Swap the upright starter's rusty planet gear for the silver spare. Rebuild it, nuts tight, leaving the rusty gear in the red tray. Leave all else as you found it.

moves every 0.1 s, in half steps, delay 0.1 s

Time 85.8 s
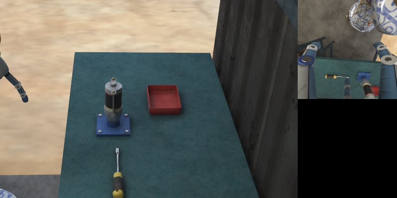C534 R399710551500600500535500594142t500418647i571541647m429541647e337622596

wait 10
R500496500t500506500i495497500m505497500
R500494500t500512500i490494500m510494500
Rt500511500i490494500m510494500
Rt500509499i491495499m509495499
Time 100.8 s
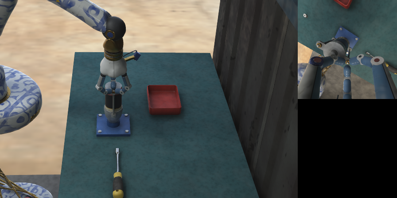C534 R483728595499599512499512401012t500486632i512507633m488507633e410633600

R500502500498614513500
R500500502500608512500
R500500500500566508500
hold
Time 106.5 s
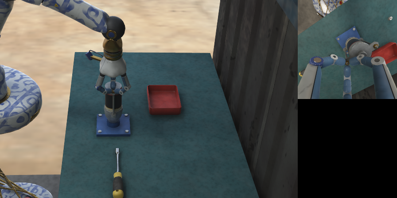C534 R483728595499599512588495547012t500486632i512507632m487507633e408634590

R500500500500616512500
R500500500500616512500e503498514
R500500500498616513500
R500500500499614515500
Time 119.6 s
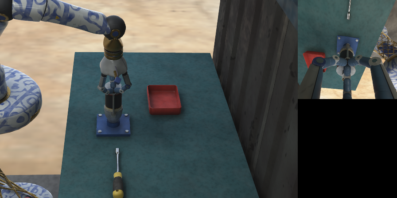C534 R483728595499599510405496531005t500490632i509505633m491505632e407642572

R498500500500594510500t500498500i502502500m498501500
R498500500500614512500t500497500i502502500m497502500
R498500500500616512500i502501500
R500498500498616513500t500498500
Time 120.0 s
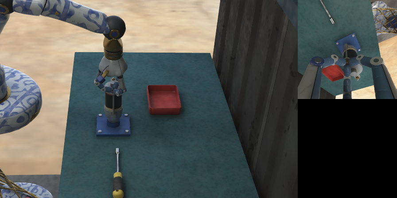C534 R483728595499599511446490584010t500487632i511506632m489506632e407639577

R500498500498614513500t500499500i501501500
R502500500498616513500
R500500500498616511500
R500498500498614511500e500492522
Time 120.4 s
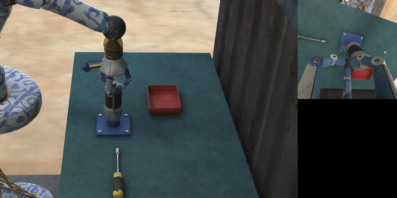C534 R483728595499599510530491595013t500485632i512507632m488507632e407636584

R500498500500616512500
R500500500500616512500
R500500502500614512500
R500500500500614512500
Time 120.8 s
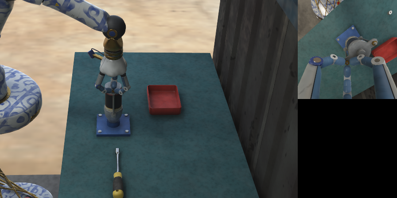C534 R483728596499599510593497537013t500485632i512507632m488507632e408634590

R500500498500616512500
R500500500498616513500
R500498500498616513500
R500500500498616511500
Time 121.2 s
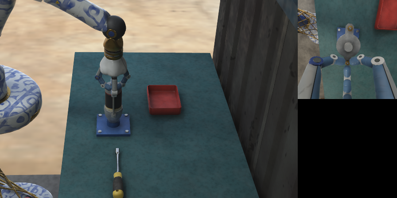C534 R483728596499599510588506453013t500485632i512507632m488507632e409634595

R500500500498616511500
R500500500500616512500
R500498500500614512500
R500500500500614512500
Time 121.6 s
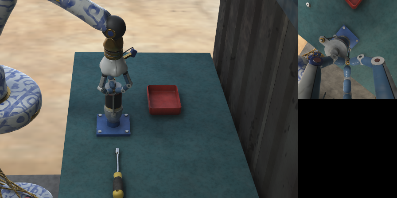C534 R483728595499599511520511403013t500485632i512507632m488507632e409633599

R498500502498616513500
R498500500498614513500
R500500500498616511500
R500502500498616511500
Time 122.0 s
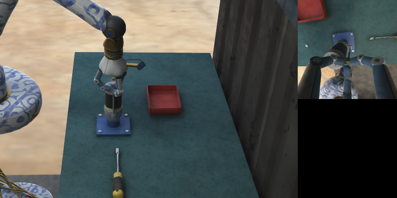C534 R483728595499599511438507422013t500485632i512507632m488507632e410633603

R500502502500616512500e504500509
R500502500500616512500
R500500500500608512500
R500500500500568508500
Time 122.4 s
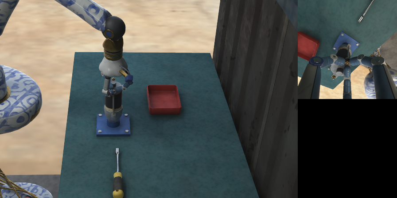C534 R483728595499599511400499497013t500485632i512507633m488507632e411633606

hold
Rm500500501
hold
Rt500503500i498498500m502499500
Rt500505500i496497500m504498500
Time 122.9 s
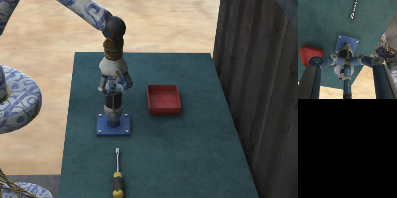C534 R483728595499599511401497517013t500485632i512507633m488507632e411633607

Rm504497500
Rt500499500i498499500m504497500
R500500500500498500500i500500499m504497500
Rt500503498i496497497m503498497
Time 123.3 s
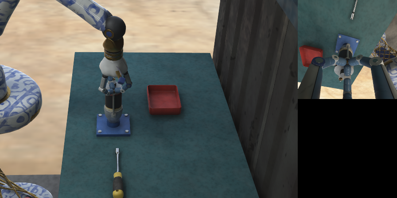C534 R483728595499599511401497517007t500488633i510506633m491505633e411633607

R500500500500490498500t500505498i494497496m504498496
R500500500499452494500
R500502500500412490500
R500502500500392488500t500504498i494496496m504498497
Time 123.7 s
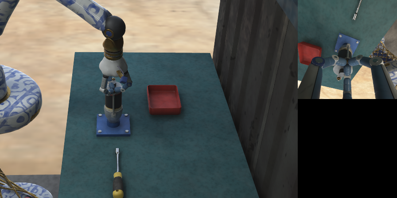C534 R483728595499599510400499501005t500489632i510506633m492505632e411633607

R500500500500386488500i493496495m505497497
R500500500500384488500t500505497i492495494m505497496
R500502500500384488500i491495494m506496496
R500502500500384490500t500505497i490495493m507495495
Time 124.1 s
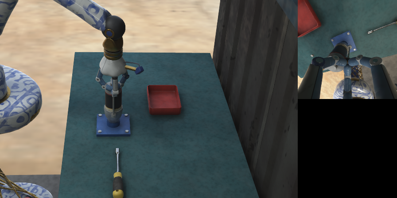C534 R483728595499600510433507426005t500490632i510506633m492505632e410633603

R500502502502384489500
R500502502502384489500t500506496i489494491m508495494
R500502502502384487500
R500502502502384487500t500507495i487493490m509494493e495504476
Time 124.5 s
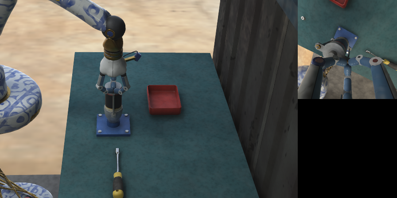C534 R483728595499599510515510402005t500490632i510506633m492505632e409633600

R500502502500384488500
R500502502500384488500m508494494
R501502504502384489500
R500502502502384489500
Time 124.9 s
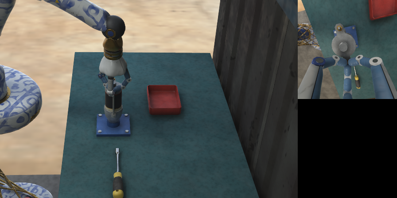C534 R483728595500600510585505448005t500490632i509506633m492506632e408633596

R498502502500386490500
R498502502500384488500
R498502502502384489500e496506470
R498502502500384490500
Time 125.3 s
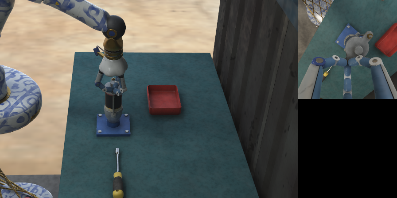C534 R483728595499600510598499522005t500490632i509506633m491506632e408634591

R498502502500384490500
R498502502502384489500t500506496i488494490m510494493
R498504502502384489500
R498504502500384488500
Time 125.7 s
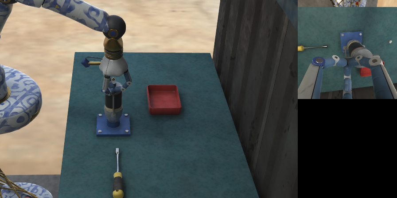C534 R483728595499599510535491593005t500490632i508506632m491505632e407636585

R498504502500384488500e497516464
R498504502500384490500
R498504500502384489500
R498504500502384489500
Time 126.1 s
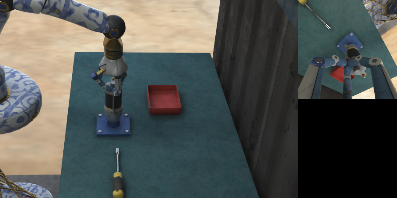C534 R483728595499600509451491586005t500489632i508506632m491505632e407639578

R498504500500392490500
R498504502501432494500
hold
R500504502500496500500
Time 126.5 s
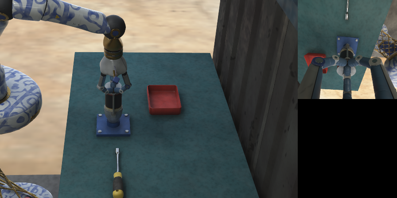C534 R483728595499600510405496532005t500489632i508505632m491505632e407642572

hold
hold
Rt500505497i491497494m508496495
R498504502500512502500t500502499i497499498m503499498
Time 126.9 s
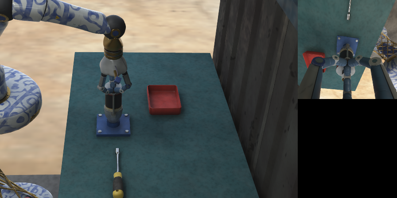C534 R483728595499600510405496530005t500489632i508506632m491505632e407642572

R498502502501552506500t500499500i501500500m499500500
R498500502500594510500t500498500i501501500m499501500
R498500502498616511500t500498500i502501500m498501500
R500500500498620513500t500498500i502502500m497502500
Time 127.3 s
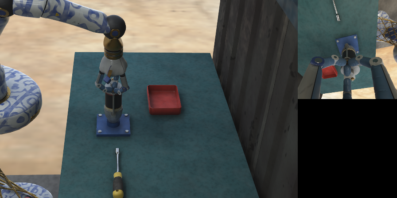C534 R483728596499600510429492570007t500488632i509506632m490505632e407640575

R500500500500618512500t500498500
R500498500500618510500
R500498500498618511500i501500500
R500500500500618512500i501500500
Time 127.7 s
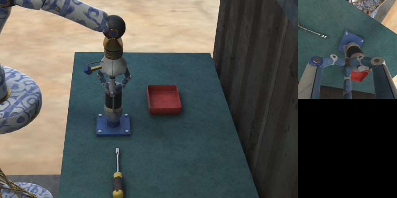C534 R483728596499599510500490600012t500486632i511507632m488507632e407637583

R500500500500618512500
R500500500498618513500t500500501i501500501
R500498500498618513500
R500500498500618510500
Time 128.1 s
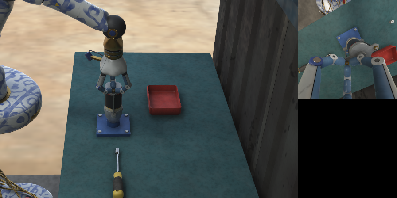C534 R483728596499600510578495562013t500485632i512507632m488507632e408635590

R500500500500618510500
R500498500500618512500e503496514
R500498500500618512500
R500500500498618513500
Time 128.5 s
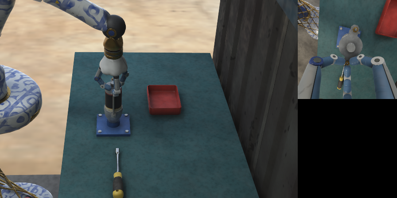C534 R483728596499599510597503478013t500485633i512507633m488507632e408634594

R500500502498618513500
R500500500498618511500
R500500498500618510500
R498500500500618510500
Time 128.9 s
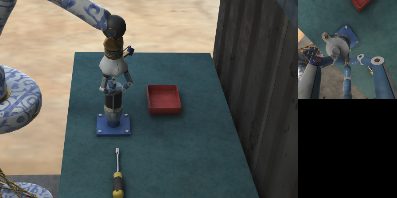C534 R483728595499600510544509410013t500485633i512507633m488507632e409633598

R500502500500618512500
R500502500498618513500
R500502500498618513500
R500500500500610510500
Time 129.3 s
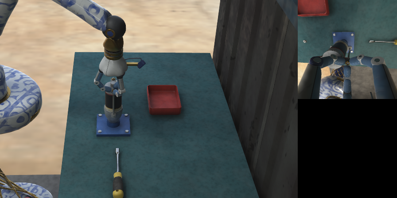C534 R483728595499600510447508416013t500485633i512507633m488507632e410633602

R500500500499568506500
R500502500498524502500
hold
R500500500
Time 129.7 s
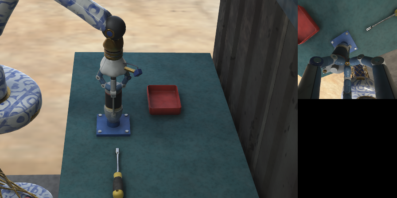C534 R483729595499600510417504445013t500485633i512507633m488507632e411633605

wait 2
R500498500500498500500t500505500i495497500m504498500
hold
R500498500500498500500t500505500i495497500m504498500
Rt500500499i500500499
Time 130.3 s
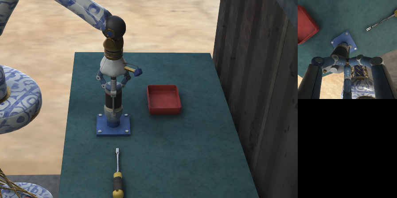C534 R483728595499600510417504444007t500489633i510506634m490506633e411633605

R500500500500498500500t500503498i495497496m503498498
R500500500500490498500t500505496i492495493m506496495
R500500500499456494500
R498500500498418492500i493496495
